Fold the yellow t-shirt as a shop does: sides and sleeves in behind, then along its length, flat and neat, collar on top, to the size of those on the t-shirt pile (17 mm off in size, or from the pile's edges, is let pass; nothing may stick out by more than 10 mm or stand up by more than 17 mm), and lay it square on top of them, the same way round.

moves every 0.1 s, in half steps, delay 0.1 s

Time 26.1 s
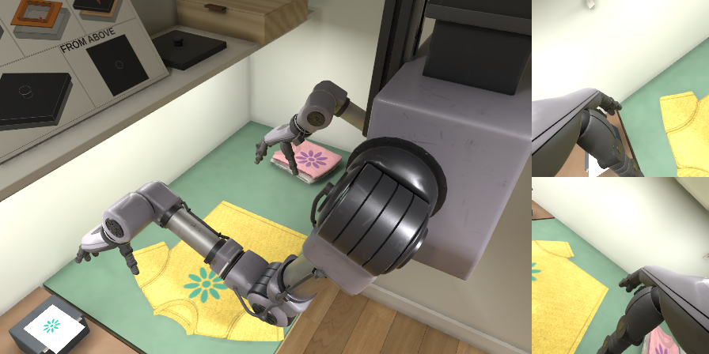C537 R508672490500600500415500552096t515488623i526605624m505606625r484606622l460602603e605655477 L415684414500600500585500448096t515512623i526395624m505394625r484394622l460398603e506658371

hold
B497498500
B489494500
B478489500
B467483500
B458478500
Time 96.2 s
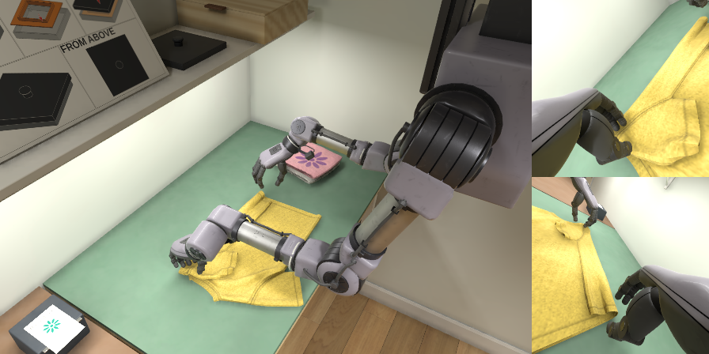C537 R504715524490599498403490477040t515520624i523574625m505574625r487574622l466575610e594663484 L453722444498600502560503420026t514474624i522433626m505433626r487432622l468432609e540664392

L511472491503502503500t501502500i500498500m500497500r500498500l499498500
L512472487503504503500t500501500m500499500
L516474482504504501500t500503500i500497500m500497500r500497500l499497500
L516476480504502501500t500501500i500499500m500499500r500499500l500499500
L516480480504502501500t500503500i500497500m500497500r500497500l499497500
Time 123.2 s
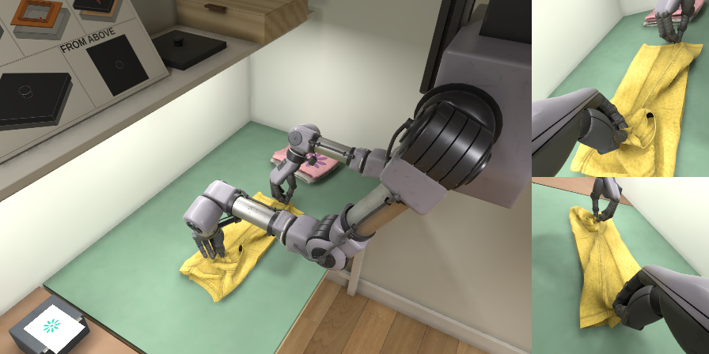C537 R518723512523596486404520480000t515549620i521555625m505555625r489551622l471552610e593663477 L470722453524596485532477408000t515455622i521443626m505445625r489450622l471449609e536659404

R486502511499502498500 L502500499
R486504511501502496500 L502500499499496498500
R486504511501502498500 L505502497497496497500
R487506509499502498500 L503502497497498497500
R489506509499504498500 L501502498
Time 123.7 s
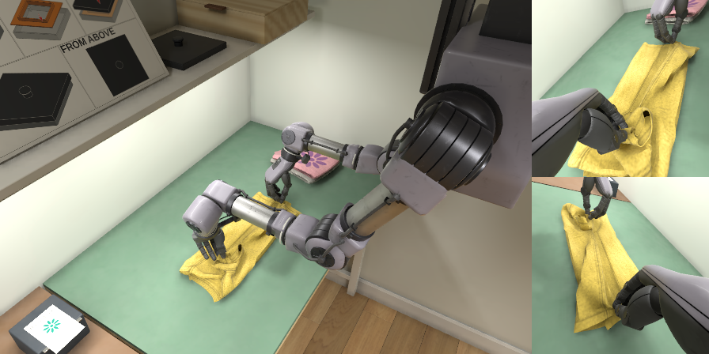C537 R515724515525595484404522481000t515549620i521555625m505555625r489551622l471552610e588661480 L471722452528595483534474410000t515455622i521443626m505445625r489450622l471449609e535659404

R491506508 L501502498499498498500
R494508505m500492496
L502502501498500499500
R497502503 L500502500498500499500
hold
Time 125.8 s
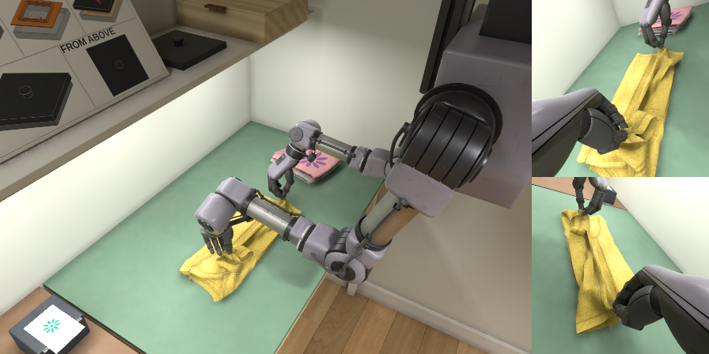C537 R516719513517598489403515482000t515549620i521555625m505555625r489551622l471552610e593663476 L476713449518598489531484406000t515455622i521443626m505444625r489450622l471449609e546663399

R515488490503498509500 L519482487508504509500
R515488490503498509500 L521482485508504509500
R516490488503498509500 L523482486508504509500
R516490488505498510500 L524482484508506509500
R519490487505496510500 L524484484508506507500
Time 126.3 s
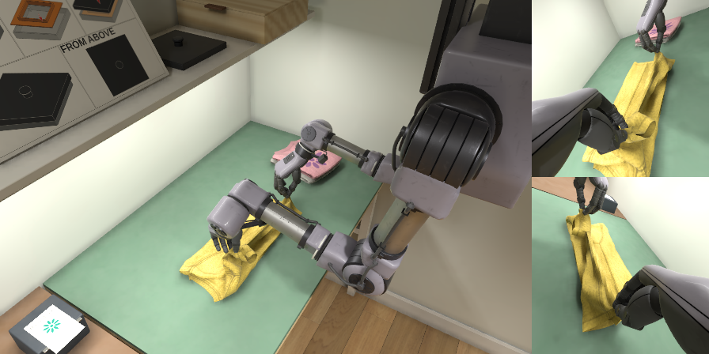C537 R520715510507599493402506481000t515549620i521555625m505555625r489551622l471552610e602666469 L482707445508600497528495404000t515455622i521443626m505444625r489450622l471449609e556666392

R520492487503496509500 L524486484508504507500
R518494489503496511500 L524486484508504509500
R518494489505498510500 L526488483508504509500
R520494487503498509500 L526490483507502506500
R519496487502498507500 L524494482505502506500
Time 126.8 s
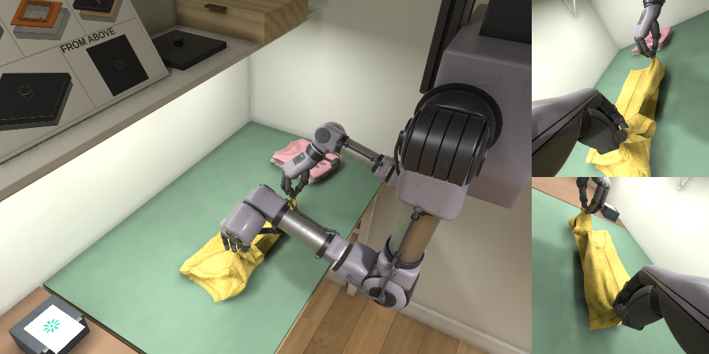C537 R525713507498600498402497478000t515549620i521555625m505555625r489551622l471552610e610667463 L488704440501600504524504403000t515455622i521443626m505444625r489450622l471449609e565668385

R517498491503498505500 L523498486505502506500
R518502489503500505500 L523500486505500506500
R518504489503500505500 L523502486505500506500
R518506489503500505500 L525506485503500505500
R515506490 L525510487503500505500
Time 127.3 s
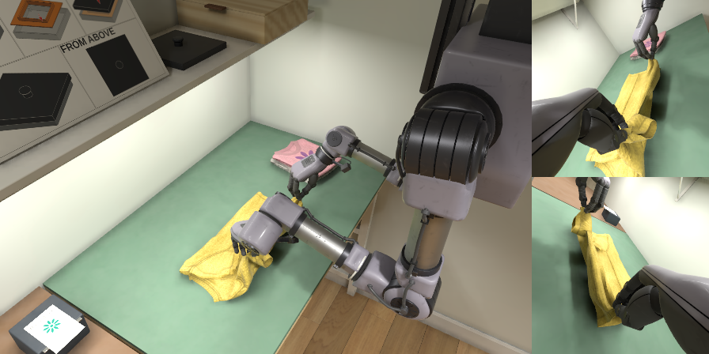C537 R530713504493600500403493477000t515549620i521555625m505555625r489551622l471552610e617667459 L494703436495600509523509403000t515455622i521443626m505444625r489450622l471449609e574667380

R515508490501500502500 L525512487
R515510490503500503500 L523514486501500504500
R516512488503500503500 L521516485503500505500
R515512490501500502500 L523518486
R515512492 L520516487501500502500
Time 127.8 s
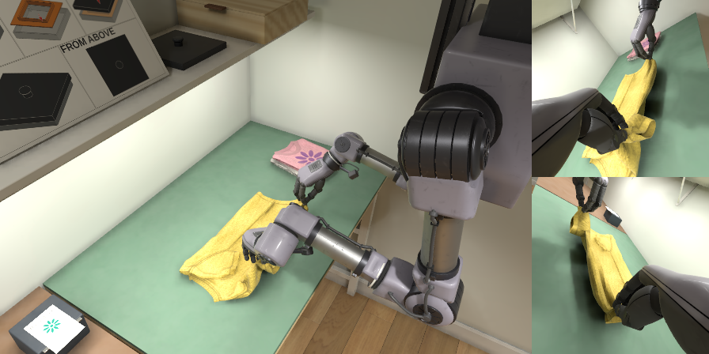C537 R534715502490599502403491477000t515549620i521555625m505555625r489551622l471552610e621666455 L500707433492599510523512403000t515455622i521443626m505444625r489450622l471449609e582666376

R512510495 L517514491
R507510496 L513514491499500502500
R506508495 L506510493
R503504497501500502500 L505506497
hold
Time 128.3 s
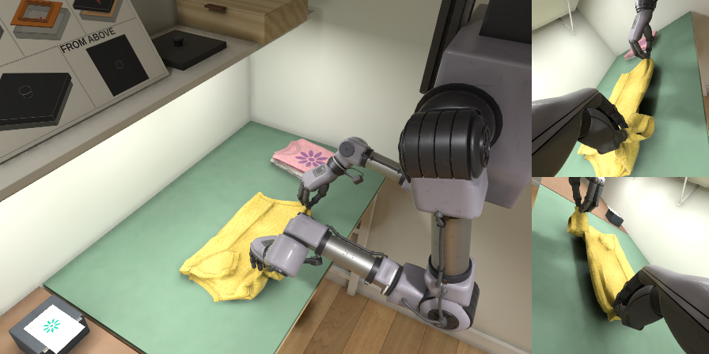C537 R537718500489599502403490477000t515549620i521555625m505555625r489551622l471552610e624666454 L504710430490599511522513403000t515455622i521443626m505444625r489450622l471449609e586665373

R500500500500500500500
hold
hold
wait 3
R498498501
L498498501
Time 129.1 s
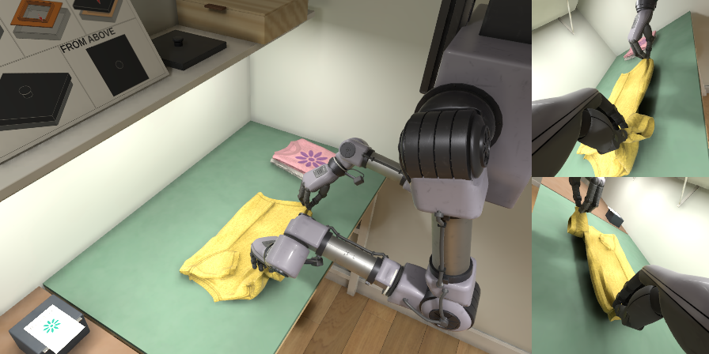C537 R537718500489599502403490477000t515549620i521555625m505555625r489551622l471552610e624666454 L504710430490599511522513403000t515455622i521443626m505444625r489450622l471449609e587665373

R495496503499500498500 L493496504
R493496504 L490494505499500498500
R489494507497500497500 L488492507497500495500
R489492507497500495500 L485492510495500494500
R487490509497500495500 L482492511496500493500
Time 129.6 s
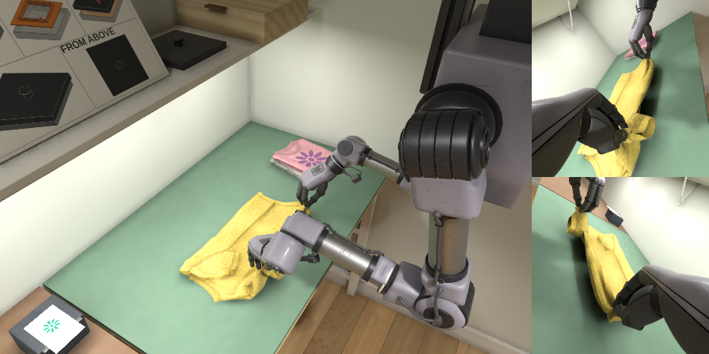C537 R535717501491600501403491477000t515549620i521555625m505555625r489551622l471552610e621666456 L502709432492599509523511403000t515455622i521443626m505444625r489450622l471449609e583666376

R485492508495500494500 L480492511496498493500
R485494510496500493500 L480492511496500493500
R486494511496500493500 L481494513496500493500
R485494510496500493500 L480494511494500492500
R487496509496500493500 L480496511495500490500
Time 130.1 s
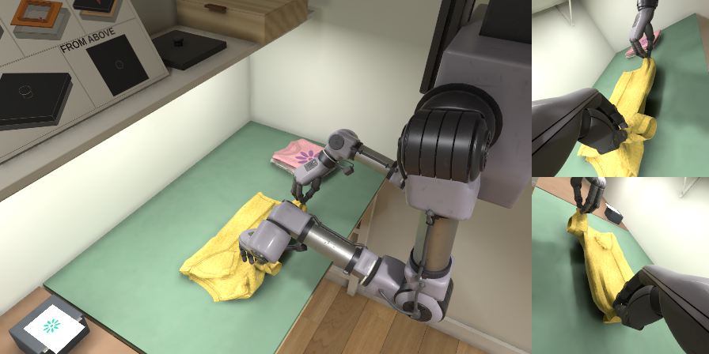C537 R532715503496600497403496477000t515549620i521555625m505555625r489551622l471552610e616667460 L498707434499600506523506403000t515455622i521443626m505444625r489450622l471449609e576667379

R485496510496500493500 L480496513495500490500
R485496510494500492500 L480496513493500489500
R485498510495500490500 L481498513492500491500
R485498510495500490500 L480498513494500492500
R485500508495500490500 L480500511493500489500
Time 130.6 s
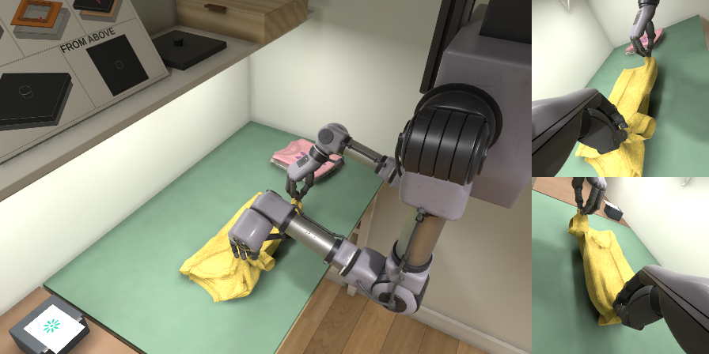C537 R528714506505600493403503477000t515549620i521555625m505555625r489551622l471552610e608667466 L492707438508600499524497403000t515455622i521443626m505444625r489450622l471449609e564668386

R486502511495500490500 L480502511493500489500
R484502512495498490500 L480504513491500489500
R485504510495498490500t503516492 L480504513491500487500
R485504510495500490500 L479506515491500487500
R485506510493500489500 L480508513489500486500
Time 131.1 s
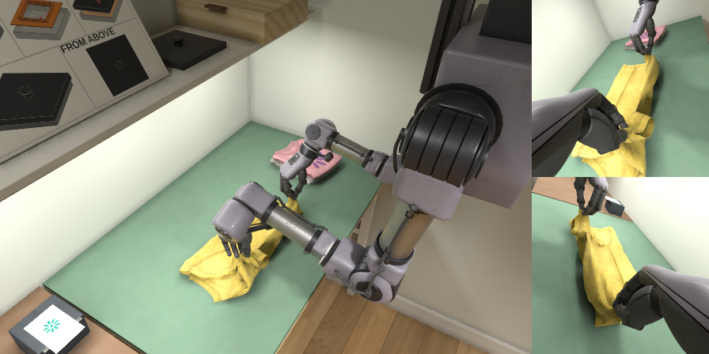C537 R524715508514598488403510476000t515549620i521555625m505555625r489551622l471552610e602666471 L488707440518598492523488403000t515455622i521443626m505444625r489450622l471449609e555667390

R485506510493500488500 L481508513489498486500
R485506510493500488500 L480508513489498486500
R485508510493500488500 L480510511489500486500
R486508511495500488500 L480510511489500486500
R489506509495500490500r500499500l500499500 L482510511491500489500
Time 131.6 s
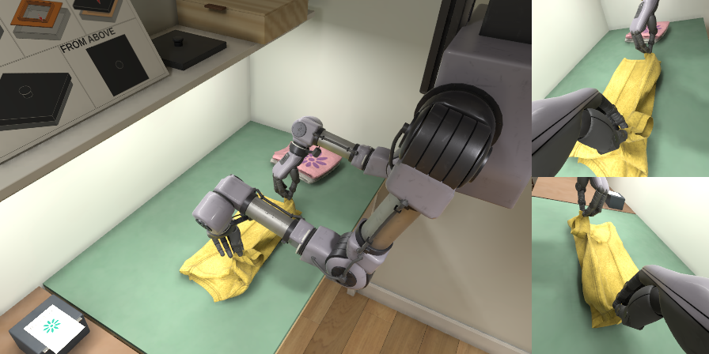C537 R520717511526595481405521475000t515550620i521555625m505556625r489551622l471552610e592662479 L483710444532593482521475405000t515455622i521443626m505444625r489450622l471449609e542663398

R489508507495500490500 L483510509491500489500
R489508509495500490500 L485512510491500489500
R487508509495500488500 L483512509493500489500
R489508509495500488500 L485514510493500488500
R490510505495500490500 L485514508491500487500
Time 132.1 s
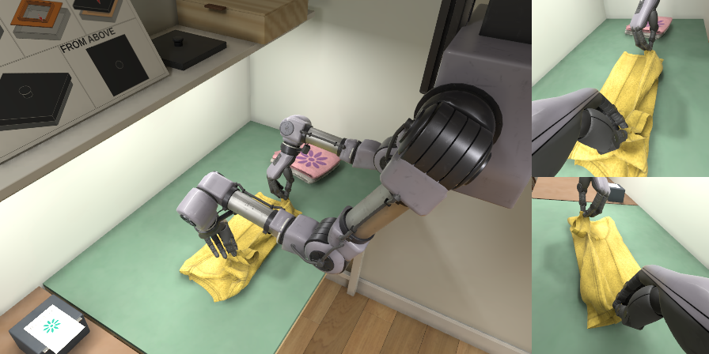C537 R518718513534591477408528474000t515550620i521555625m505556625r489550622l471551610e586659484 L479712446541588475518466408000t515455622i521443626m505445625r489450622l471449609e533659402

R489510507495500490500 L485516510493500489500
R489510507495500490500 L486518511493500489500
R489510507495498490500 L487516509493500489500
R493510504497498491500 L489514507494500492500
R494508505498500493500 L492514506496500493500
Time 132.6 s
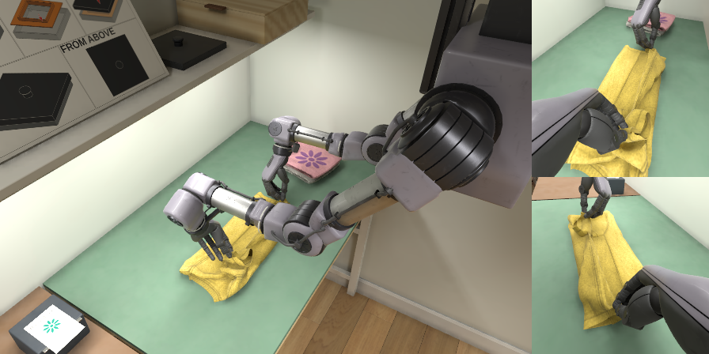C537 R515721514543586472411536472000t515550620i521555625m505556625r489550622l471551610e578654490 L475717448551580469513457411000t515455622i521443626m505445625r489450622l471449609e522651408

R497506503497500495500 L494510505497500495500
L495506503497500497500
R498502501499500498500 L498504501
hold
hold
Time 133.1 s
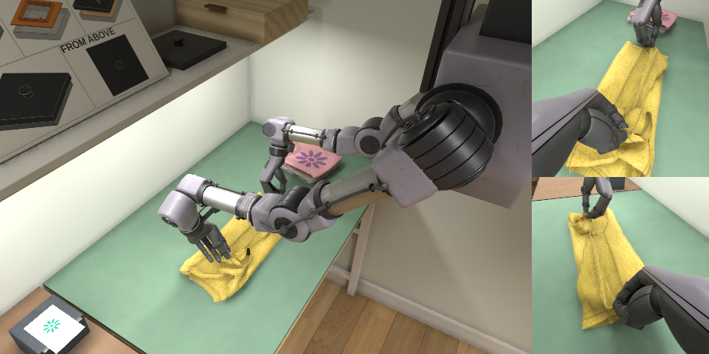C537 R515722515548583471413539470000t515550620i521555625m505556625r489550622l471551610e574651493 L474719449555577466511454412000t515455622i521443626m505445625r489450622l471449609e516646411

hold
hold
R499502502 L498504501
R497502503 L496506501
R496502505 L495506503
R496504505 L495508503
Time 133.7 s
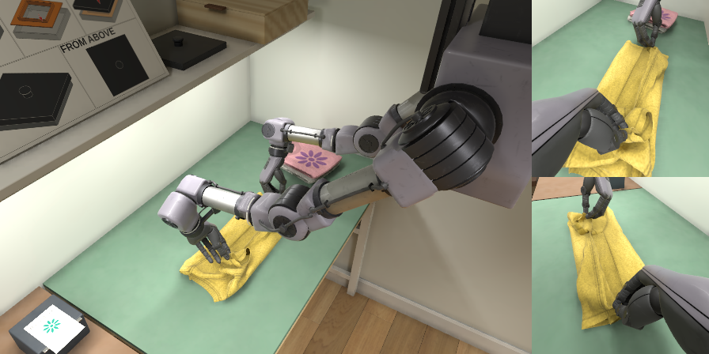C537 R514723515548583471413540470000t515550620i521555625m505556625r489550622l471551610e573650493 L474720449554577466511454412000t515455622i521443626m505445625r489450622l471449609e516645412

R496504505 L495510503
R497502503 L495506503
R495500503t503509496i499490496m500494497r500502500l500502500 L494502505t502485494i499513495m500505498r500498500l500498500
Rt501497502i500497499m500498499r500505500l499504500 L499500504t501498499i500506498m500502499r500495500l499496500
R496498501t500484504i500505500m500505500r499506499l499507500 L499498504t500510502i500497499m500495500r499490500l498491500
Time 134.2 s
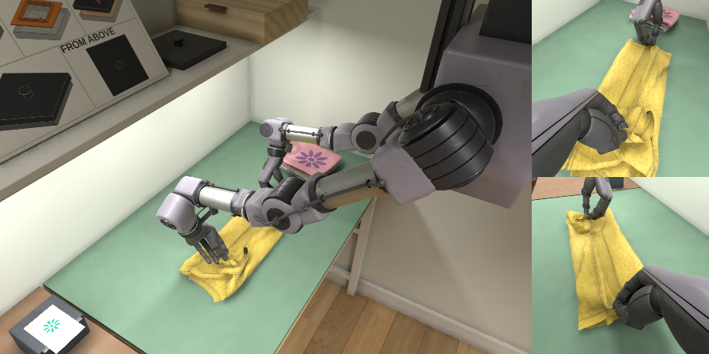C537 R513723516548583471413540470000t515550620i521555625m505556625r489551622l471552610e571648495 L472721450554577466511454412000t515455622i521443626m505444625r489449622l471448609e512641413

R496496499t500486504i500502500m500502500r499506500l499507500 L497496503t500508502i500500499m500499500r499494500l499494500
R494496498t500483504i500505501m500505500r499507500l499507500 L496496505t500512502i500496499m500495500r499494500l499493500
R494498500t500494501i500502500m500501500r500504500l499504500 L496496505t500506501i500498500m500498500r500498500l499497500
R496498501t500495500i500504500m500504500r499506500l499505500 L499498504t500506500i500495500m500495500r500495500l499495500
R496496501t500501500i500501500m500501500r500501500l500501500 L499496504t500501500i500498501m500498500r500498500l500498500
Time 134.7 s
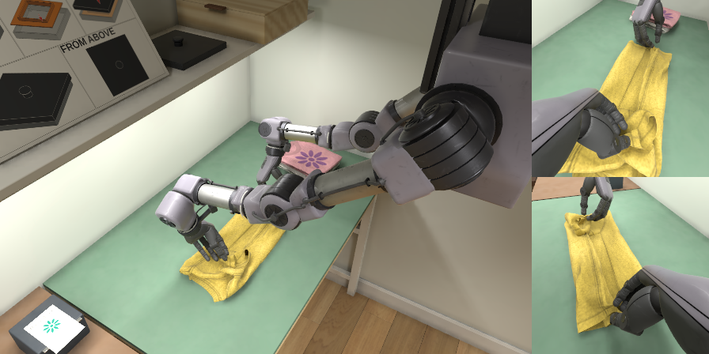C537 R512723516548583471413540470013t515532625i522560625m505560625r488560621l469561610e570647495 L472720451554577466511454412012t515467624i522440625m505440625r488440621l469439609e512640414

R494496500t500497500i500504500m500504500r500504500l499503500 L498496506t500504500i500495500m500495500r500495500l499495500
R494496500t500494500i501506500m500506500r499506500l499506500 L496496505t500506500i501493500m500493500r499493500l499493500
R496496501t500491500i501509500m500509500r499509500l498507500 L495498503t500508500i501492500m500492500r499492500l498492500
R498498501501500502500t500499500i500500501m500500501r500501500l500501500 L498498501502500501500t500501500i500499500m500499500r500499500l500499500
R497498503503500503500t500499500i500501500m500501500r500501500l500501500 L495498503503500503500t500502500i500499500m500499500r500499500l500499500
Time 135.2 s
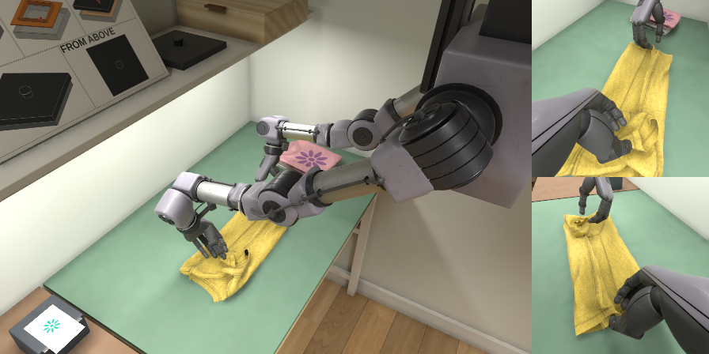C537 R511722516548583471413540470025t515527625i522567625m505567625r487567621l468568610e569646495 L471720452554577466511454412026t515473624i522432625m505432625r487432621l467431610e511638415

R495496503505500506500t500499500i500501500m500501500r500501500l500501500 L492496506505500506500t500502500i500499500m500499500r500498500l500499500
R492492506505498510500t500495500i501505500m500505500r500505500l499505500 L488492507505502510500t500504500i500496500m500496500r500496500l499496500
R493488508507498512500t500499500i500501500m500500499r500500501l500501500 L488488507507502512500t500502500i500498500m500498500r500498500l500498500
R498486508509500513500t500498500i500502500m500502500r500502500l499502500 L493488504508500515500t500503500i500497500m500497500r500498500l499497500
R501486504508502515500m500501500 L495486503512498516500r500498500
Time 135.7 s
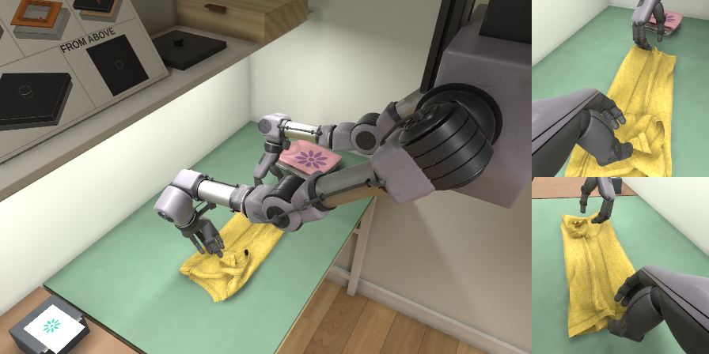C537 R509720518542587475411535471031t515524625i523570626m505570626r487570622l467571610e572649493 L468718454549582470513459410033t515477624i523429625m505429625r487429622l467428610e513642414

R503486503509502517500t500496500i500504500m500504500r500504500l499504500 L499484498513498519500t500503500i500498500m500498500r500497500
R507484504511500520500t500499500i500501500m500501500r500501500l500501500 L500480494513498519500l500499500
R509480505510500522500t500497500i500503500m500503500r500503500l499503500 L501478490517498522500t500502500i500498500m500498500r500498500l500498500
R511480505510502522500t500499500i500501500m500501500r500501500l500501500 L500476487518498522500
R512478503510502524500t500496500i500503500m500503500r500503500l499503500 L498476487518500524500t500502500i500498500m500498500r500498500l500498500
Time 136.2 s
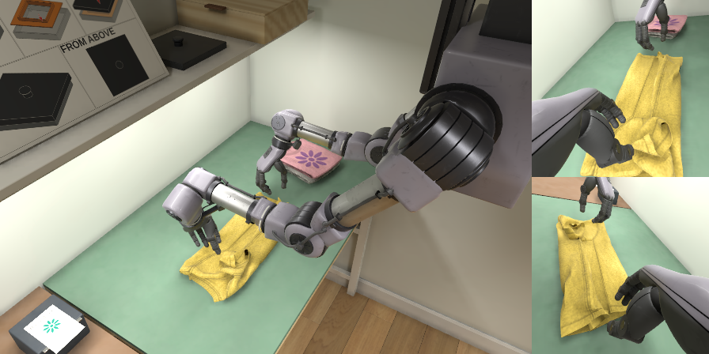C537 R509716520526595483405521475035t515522625i523572626m505572625r487572622l467573610e582657487 L467713453533593482521474406038t515480624i523427625m505427625r487426622l466426610e526654406

R512480503510500524500t500499500i500500499m500501500r500501500l500500499 L498476487518500524500i500498500m500498500
R513482504510500522500t500497500i500502500m500503500r500503500l499503500 L500478485517500520500t500502500l500498500
R512486503508500517500i500502500l500502500 L500482487514500517500r500499500
R506490500505500512500 L498486491509500513500
R504494501503500509500 L499492498507500506500
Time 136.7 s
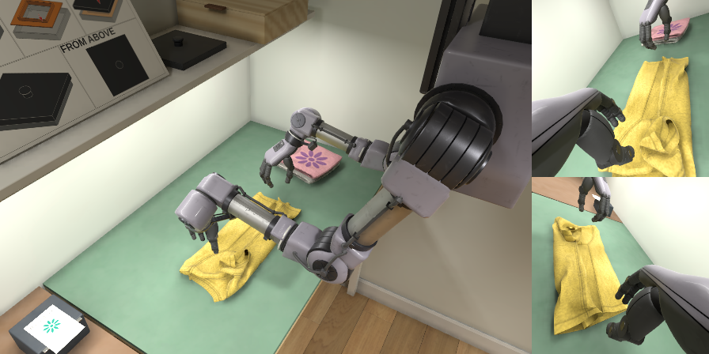C537 R512711521505600492403503477043t515518625i523575625m505576625r487576622l466577610e595663482 L466707450512599497525494403043t515482624i523424625m505424625r487424622l466423610e537662395

R502496501 L498496499503500503500
hold
hold
hold
R501500498499500498500 L502500499
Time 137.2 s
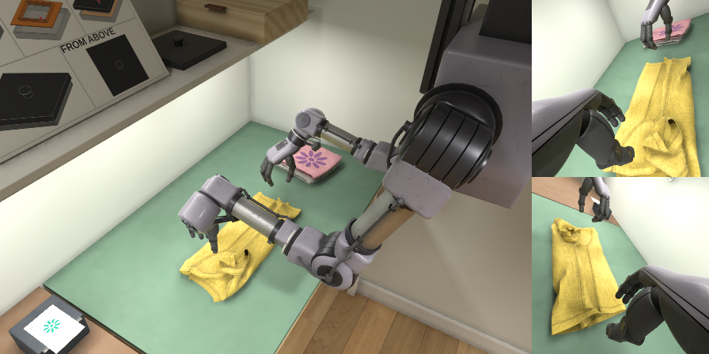C537 R512710521502600493403500477043t515518625i523576625m505576625r487576622l466577610e596664482 L465706450510599500525497403043t515482624i523424625m505424625r487424622l466423610e538662395

R503500497499502496500 L509500497499498498500
R506500493500504494500 L516500494495496496500
R511502491500506494500 L523500492493494496500
R514502489498508491500 L532502491491494495500
R516502488498508487500 L539504487489494495500
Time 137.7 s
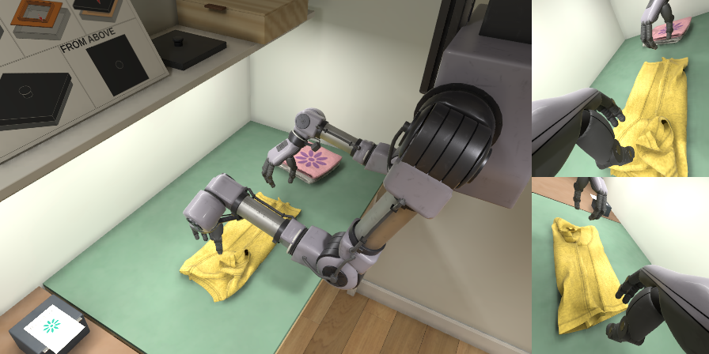C537 R514710519506600493402504480043t515518625i523576625m505576625r487576622l466577610e596664480 L469706448512599496528493404043t515482624i523424625m505424625r487424622l466423610e540663395

R515502484498510485500 L542504485488492492500
R515502484498510487500 L541506487488492492500
R515504484497508489500 L537506488489494495500
R514504488497506489500 L537508488490494493500
R515506486499506489500 L533508489492494493500
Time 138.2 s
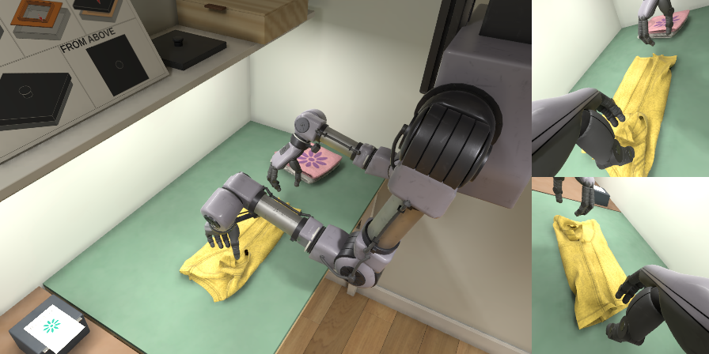C537 R519711515517598489402516488043t515518625i523576625m505576625r487576622l466577610e595664475 L481708445519597487534481408043t515482624i523424625m505424625r487424622l466423610e550664397

R512506487498504493500 L530510490493496496500
R512506489497504495500 L525508493
R511506491 L523510494
R509508490 L517514492498500499500
R507512490 L517518492
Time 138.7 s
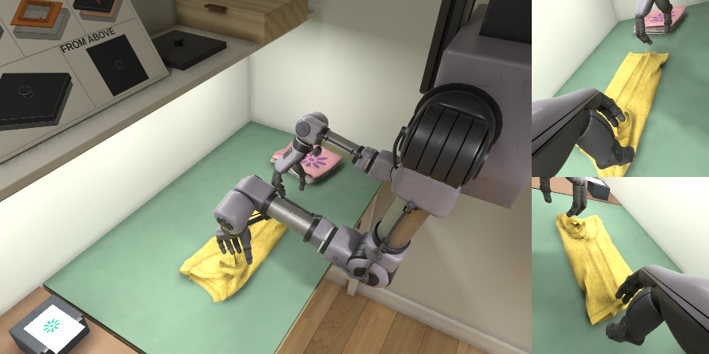C537 R522712512522597487403521491043t515518625i523576625m505576625r487576622l466577610e596664472 L488710442522596484535477409043t515482624i523424625m505424625r487424622l466423610e557665398

R507516490 L516522496
R507518492 L513522498
R504518493 L509524497
R503516497 L507524498
R501516498 L502522501
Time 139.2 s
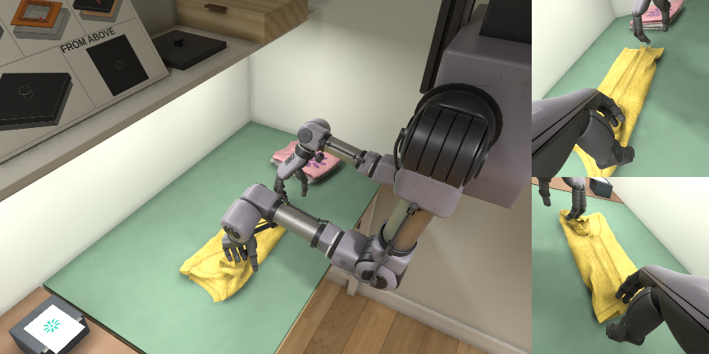C537 R524717510522597487403521491043t515518625i523576625m505576625r487576622l466577610e598665470 L491717441522596483535476410043t515482624i523424625m505424625r487424622l466423610e561666396

R499516502 L497520503
R497516503 L493518504
R495512503 L490516505
R493510502 L488510507
R493508504 L488504507
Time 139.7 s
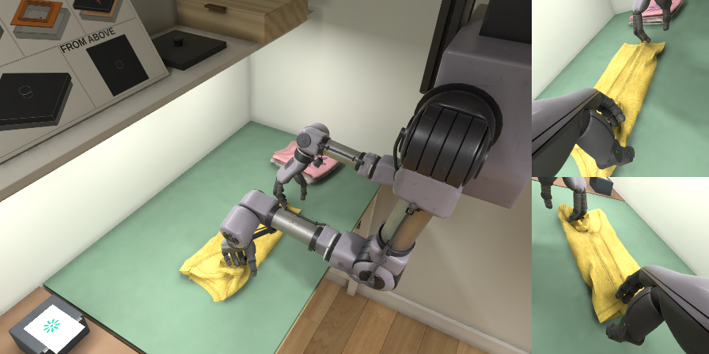C537 R523721510522597487403521491043t515518625i523576625m505576625r487576622l466577610e598665471 L490721442522596483535476410043t515482624i523424625m505424625r487424622l466423610e559666396

R494504505 L488500507
R494504505 L487500509
R493504504 L485500508
R493502504 L485500508
R493502504 L483500509
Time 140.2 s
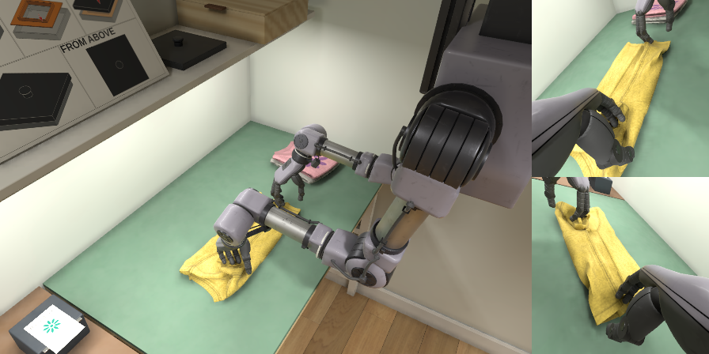C537 R521722511522597487403521491043t515518625i523576625m505576625r487576622l466577610e596664472 L486721444522596483535476410043t515482624i523424625m505424625r487424622l466423610e556665398

R494504505 L484500512
R492502506 L484500512
R493502504 L482500511
R493502504 L482500511
R493504504 L483500509
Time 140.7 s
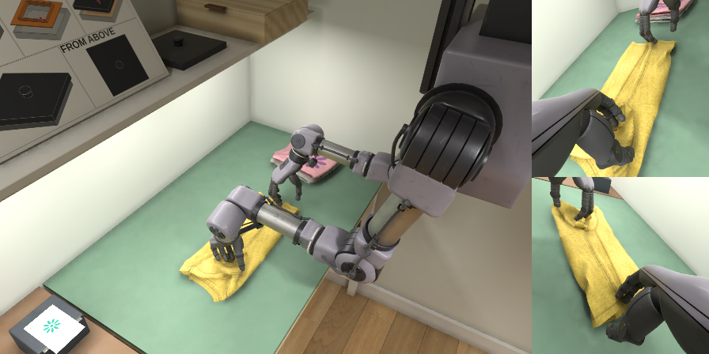C537 R519723513522597487403521491043t515518625i523576625m505576625r487576622l466577610e595664474 L482722447522596483535476410043t515482624i523424625m505424625r487424622l466423610e551664400

R494504505 L485502510
R494502505 L485500510
R494502505 L485500510
R493502504 L485502508
R493504502 L485502508
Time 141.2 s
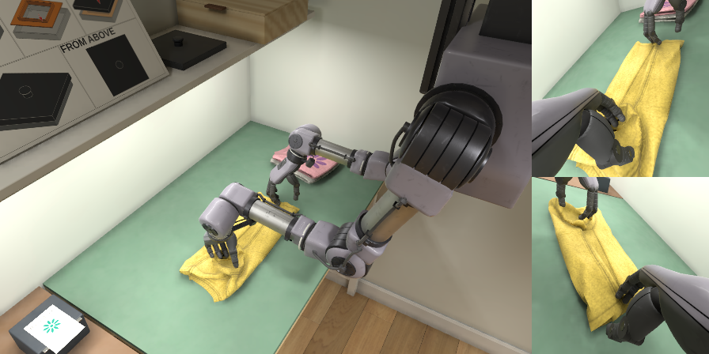C537 R518724514522597487403521491043t515518625i523576625m505576625r487576622l466577610e593663475 L477722450522596483535476410043t515482624i523424625m505424625r487424622l466423610e546662402

R495504503 L485500508
R495504503 L485502508
R494502505 L485502510
R494502505 L485502510
R494502505 L485502508
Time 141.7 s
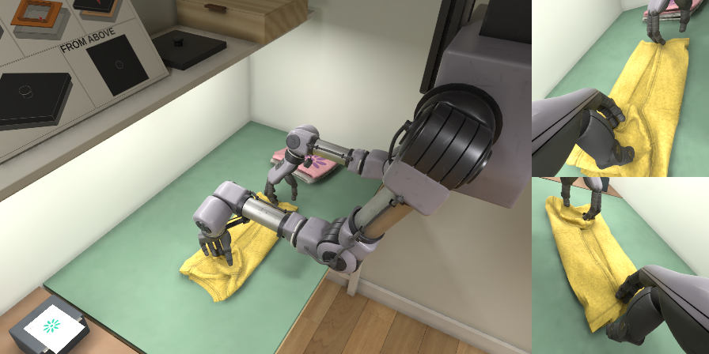C537 R516724515522597487403521491043t515518625i523576625m505576625r487576622l466577610e592663476 L473722452522596483535476410043t515482624i523424625m505424625r487424622l466423610e541661404

R495504503 L487502509
L488502507
R498502501 L489502507
R498502501 L493502504
L497500503
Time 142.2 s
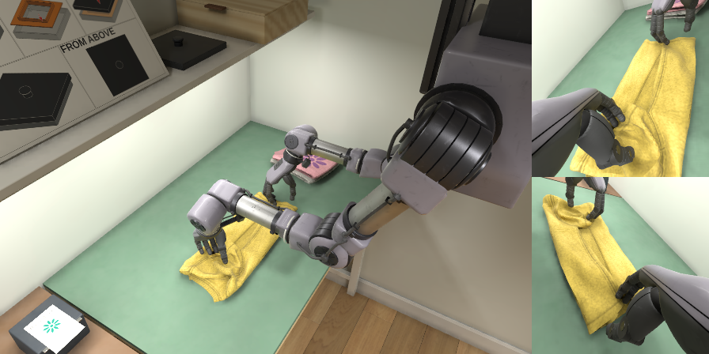C537 R515725515522597487403521491043t515518625i523576625m505576625r487576622l466577610e590662477 L470723454522596483535476410043t515482624i523424625m505424625r487424622l466423610e537659405

L498500501
hold
hold
L499500502
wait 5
L500498500
L498494499502498501500
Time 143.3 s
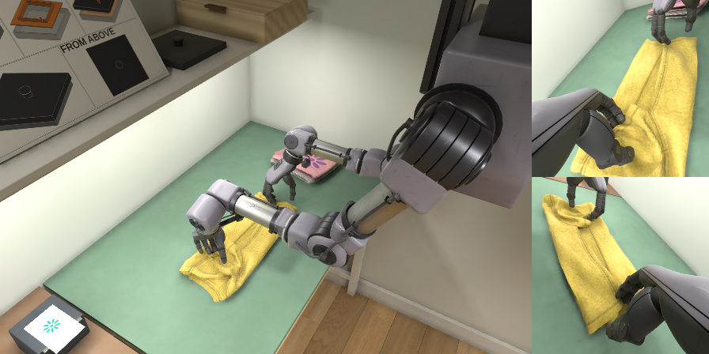C537 R515725515522597487403521491043t515518625i523576625m505576625r487576622l466577610e590662478 L469723454522596483535476410043t515482624i523424625m505424625r487424622l466423610e536658406

L498490501504498501500
L496486501503500503500
L496480501503500505500
L498476501505500506500
L500476500507502506500
